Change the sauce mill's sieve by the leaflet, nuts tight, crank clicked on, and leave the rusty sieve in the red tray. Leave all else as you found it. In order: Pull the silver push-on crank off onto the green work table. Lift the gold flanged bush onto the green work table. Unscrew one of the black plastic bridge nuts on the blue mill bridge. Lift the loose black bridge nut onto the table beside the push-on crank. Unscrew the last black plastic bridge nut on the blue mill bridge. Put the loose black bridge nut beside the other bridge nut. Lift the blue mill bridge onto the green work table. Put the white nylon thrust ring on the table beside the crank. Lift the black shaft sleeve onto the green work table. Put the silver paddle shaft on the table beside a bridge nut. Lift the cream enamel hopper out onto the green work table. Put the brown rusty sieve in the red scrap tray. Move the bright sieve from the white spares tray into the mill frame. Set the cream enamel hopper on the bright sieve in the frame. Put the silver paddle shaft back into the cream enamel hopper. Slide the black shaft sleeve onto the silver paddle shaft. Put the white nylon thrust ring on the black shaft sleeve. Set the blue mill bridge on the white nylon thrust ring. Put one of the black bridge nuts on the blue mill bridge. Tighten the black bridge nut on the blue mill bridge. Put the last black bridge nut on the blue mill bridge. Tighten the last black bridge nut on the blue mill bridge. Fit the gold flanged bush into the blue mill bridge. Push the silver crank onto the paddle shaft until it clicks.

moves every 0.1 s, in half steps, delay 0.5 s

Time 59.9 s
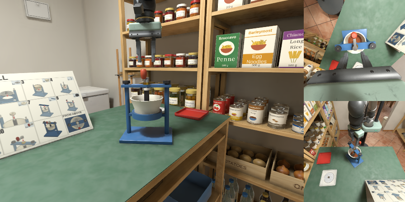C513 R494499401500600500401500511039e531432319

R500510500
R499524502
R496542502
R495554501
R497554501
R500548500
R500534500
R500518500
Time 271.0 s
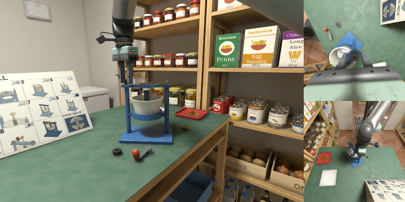C513 R474518404500600500421500561042e501450318

R500500500500394500500
R502500501500394500500
R500500500500396500500
R500500500500396500500
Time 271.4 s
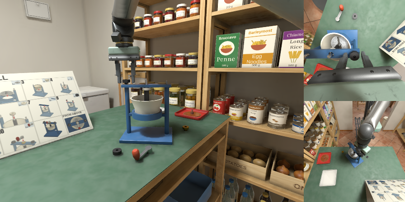C513 R474518404500600500400500494042e505448320

R500500500500394500500e512496507
R500500500500394500500
R498500499500394500500
R500500500500394500500
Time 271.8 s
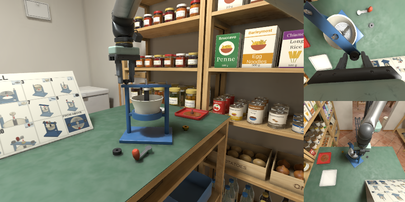C513 R474518404500600500437500423042e509446322

R500500500500396500500
R500500500500396500500
R500500500500394500500
R500500500500394500500
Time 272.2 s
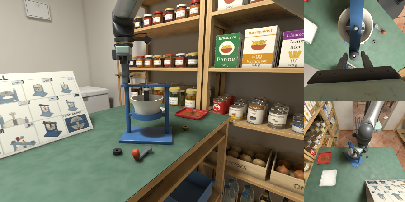C513 R474518404500600500523500403042e514445324

R500500500500402500500
R500500500499440502500
R500500500499480502460
R500500500500498500460
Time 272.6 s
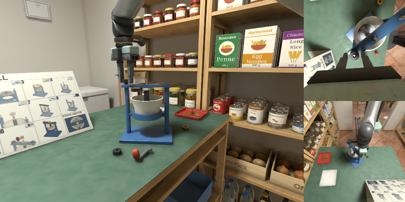C513 R474518404500600500581500442042e517444326

R500500500500500500460
R500500500500500500490
R500500500500508500490
R500500500500546500490
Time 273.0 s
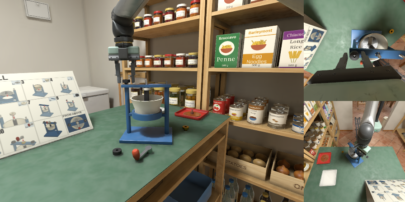C513 R474518404500600500600500506042e521444329

R500500500500586500500e480500486
R500500500500604500500
R500500500500606500500
R500500500500606500500
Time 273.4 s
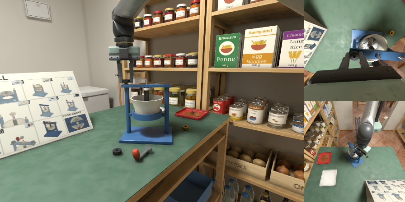C513 R474518404500600500600500505029e521444329

R500500500501606498500
R500500500500606500500
R500500500500606500500
R500500500500606500500
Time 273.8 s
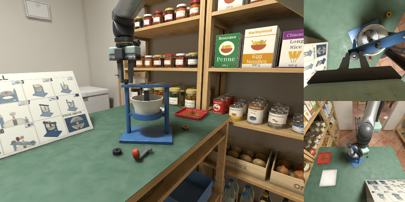C513 R474518404500600500588500453029e518444327

R500500500500606500500
R500500500500604500500e475508488
R500500500500604500500
R500500500500606500500
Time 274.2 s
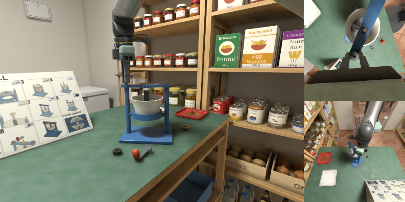C513 R474518404500600500526500403029e514445324

R500500500500606500500
R500500500500606500500
R500500500500606500500
R500500500500606500500
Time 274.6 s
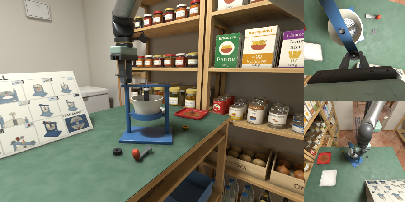C513 R474518404500600501447500415029e510446322

R500500500500606500500
R500500500500606500500
R500500500500606500500e477514492
R500500500500606500500
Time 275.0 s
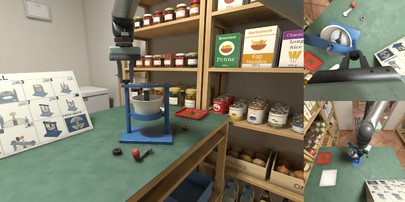C513 R474518404500600500400500491029e504448320

R500500500500604500500
R500500500500604500500
R500500500500606500500
R500502500500606500500
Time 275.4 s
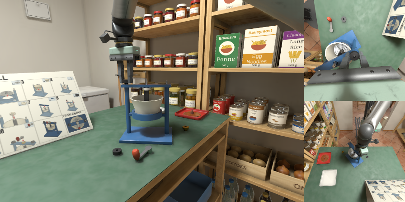C513 R474518404500600500426500567029e500451318

R500500500500598500500e481516494
R500500500500560500500
R500500500500520500500
hold
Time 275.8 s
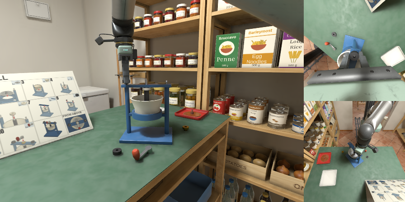C513 R474518404500600500487500599029e497453317

hold
R500500500500500500513
hold
hold
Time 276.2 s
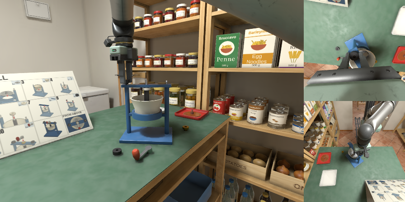C513 R474518404500600500552500585029e494455316

hold
R500500500500492500500
R500500500500454500500
R502500501500414500500
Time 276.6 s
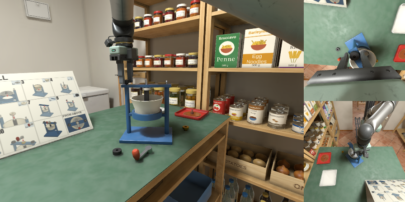C513 R474518404500600500553500585042e494455316

R502500501500398500500
R500500500500396500500
R500500500500394500500
R501500498500394500500
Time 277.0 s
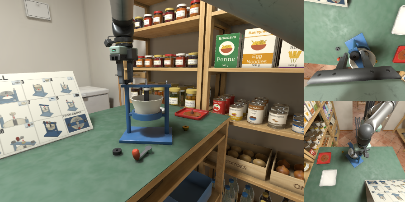C513 R474518404500600500546500589042e494455316

R500500500500394500500e512492502
R498498499500394500500
R498500499500396500500
R502500501500396500500
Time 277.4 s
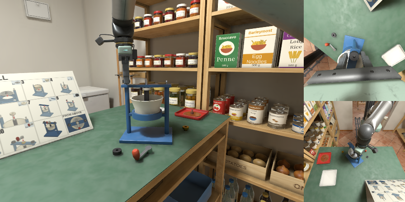C513 R474518404500600500460500592042e499451318

R500500500500394500500
R500500500500394500500
R500500500500394500500
R500500500500394500500
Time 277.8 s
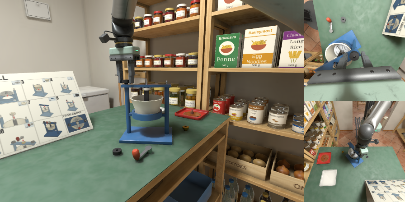C513 R474518404500600500410500543042e501450318

R500500500500394500500
R500500500500396500500e512496507
R500500500501396498500
R500500500501394498500
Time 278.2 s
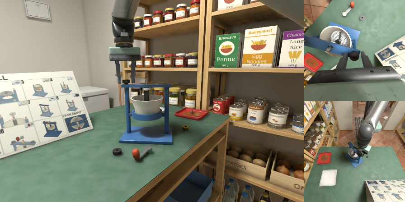C513 R474519404500600501407500464042e506447320

R502498501500394500500
R500498500500396500500
R498500499500394500500
R500502500500394500500
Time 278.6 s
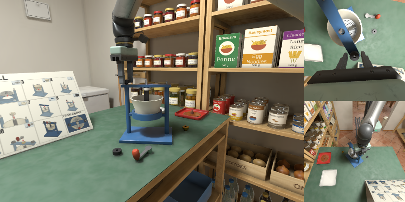C513 R474519404500600500463500407042e510446322

R502500501500396500500
R500500500500396500500
R498500499500394500500
R500500500500402500500
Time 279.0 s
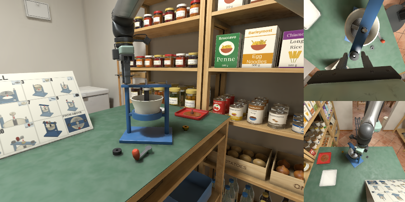C513 R474518404500600501552500414042e515444325

R500500500500440500500
R500500500500480500460
R498500499500496500460
R500500500500500500460
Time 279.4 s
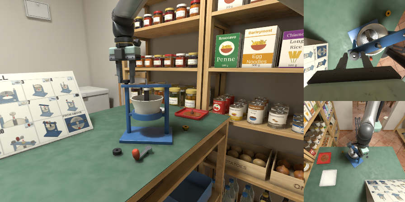C513 R474518404500600500595500469042e519444327

R500500500
R500500500500508500500
R500500500500546500500e486500492
R500500500500586500500
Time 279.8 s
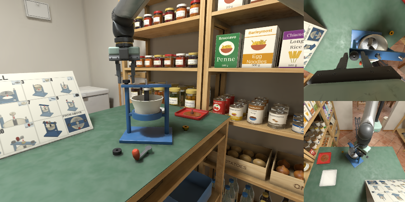C513 R474518404500600500600500506029e521444328

R500500500500604500500
R500500500500606500500
R500500500500606500500
R500500500500606500500
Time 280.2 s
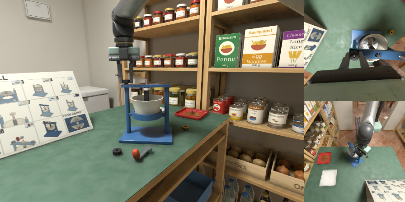C513 R474518404500600500600500499028e521444328

R500500500500606500500
R500500500500606500500
R500500500500606500500e476504486
R500500500500606500500
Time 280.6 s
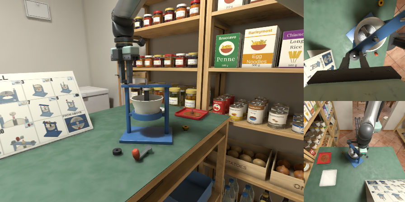C513 R474518404500600500570500428028e517444326

R500500500500606500500
R500500500502606501500
R500500500500604500500
R500500500500606500500
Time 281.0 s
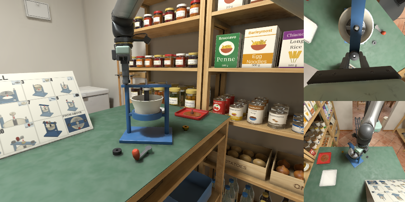C513 R474519404500600500495500400028e513445324

R500500500500606500500
R500500500500606500500
R500500500501606498500e476514489
R500500500500606500500
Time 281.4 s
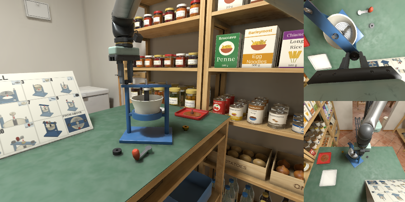C513 R474519404500600500418500443028e507447321

R500500500500604500500
R500500500501604498500
R500500500500606500500
R500500500500606500500
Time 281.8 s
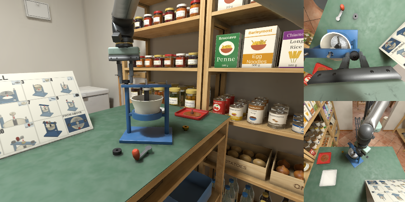C513 R474519404500600500401500512028e505448320

R500502500500606500500e476516493
R500502500500606500500
R500502500500606500500
R500502500500598500500
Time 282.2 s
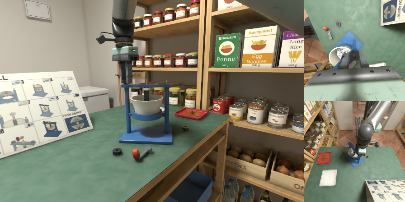C513 R474519404500600500449500586028e499451318

R500500500498560499500
R500500500498520499500
hold
R500500500500500500500
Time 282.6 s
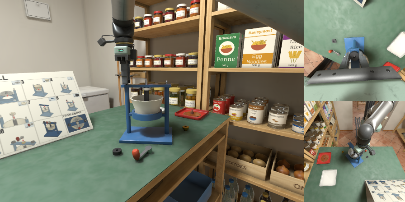C513 R474519404500600500528500596028e495454316

hold
hold
R500500500500500500514
hold
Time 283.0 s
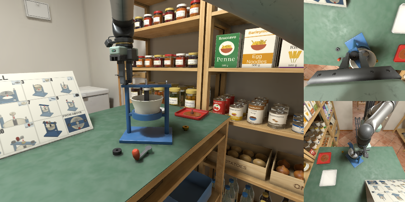C513 R474519404500600500553500585028e494455316

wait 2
R500500500500492500500
R500500500500454500500
R500500500500414500500
R500500500500398500500e513490505
R500500500500394500500
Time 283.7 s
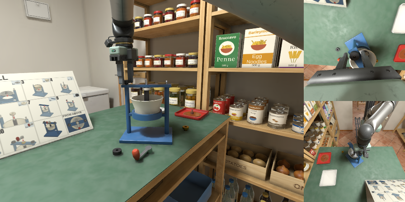C513 R474519404500600500553500585042e494455316

R500500500500394500500
R502500501500394500500
R500500500500394500500
R500500500500396500500
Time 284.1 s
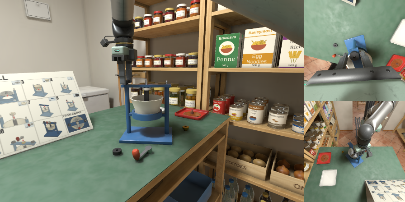C513 R474519404500600500521500598042e496454317

R500500500500396500500e513492505
R500500500500394500500
R500498500500394500500
R502498501500394500500
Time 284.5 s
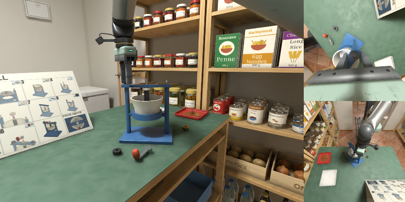C513 R474519404500600500434500576042e501450318

R500500500500394500500
R498500499500394500500
R500500500501394498500
R500500500501396498500
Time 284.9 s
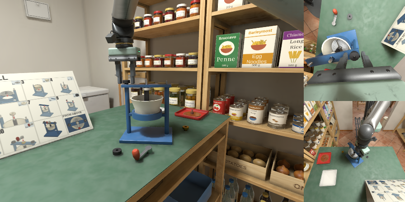C513 R474519404500600500400500504042e505448320

R500500500500396500500e514496508
R500500500500394500500
R500500500500394500500
R500500500500394500500
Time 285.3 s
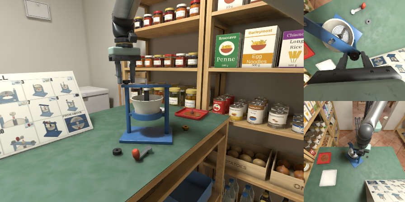C513 R474519404500600500422500437042e508446321

R500500500500394500500
R500500500500394500500
R500500500500396500500
R500500500500396500500
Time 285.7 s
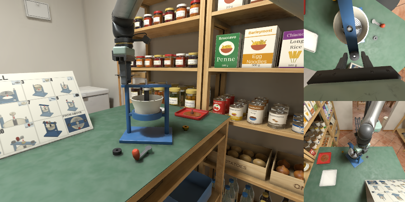C513 R474519404500600501503501400042e513445324

R500500500500394500500
R500500500500402500500e511502509
R500500500500440500500
R498500499500480500460
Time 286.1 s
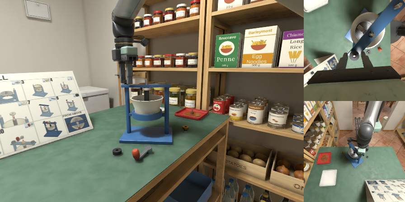C513 R474519404500600500568501427042e517444326

R500500500500498500460
R500500500500500500466
hold
R500500500500508500500
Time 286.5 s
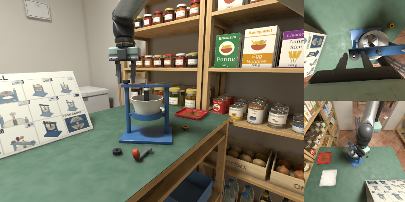C513 R474519404500600500600500502042e521444328

R500502500500546500500
R500502500500586500500
R500502500500602500500
R500502500500606500500
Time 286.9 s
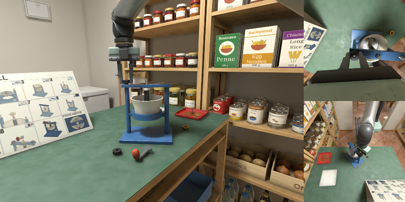C513 R474519404500600500600500506027e521444328

R500502500500606500500
R500502500500606500500
R500502500500606500500
R500502500500606500500e476504486
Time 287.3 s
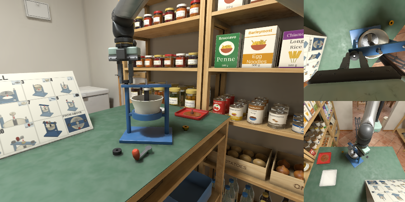C513 R474519404500600500596500472027e519444327

R500502500500606500500
R500502500500606500500
R500502500500606500500
R500502500500606500500
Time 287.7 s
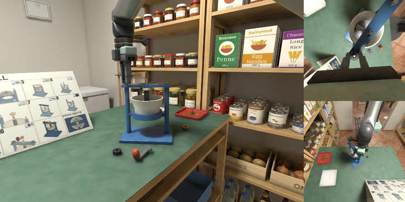C513 R474519404500600500535500406027e514445324

R500502500500606500500
R500502500500604500500
R500502500500606500500
R500502500500606500500e475510488
